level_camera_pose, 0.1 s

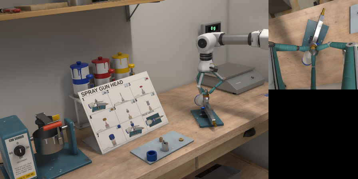R 327 565 1409, 0 100 0, -99 0 15, 23, tips 0 -19 168, 16 8 168, -15 9 168. Base. Camera 1569, -3 33 94, 100 8 0
R582641602500600500401500515023t500500500i500500500m500500500 B500500500

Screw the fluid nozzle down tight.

R582641602500600500410500456031t500496500i503502500m496502500
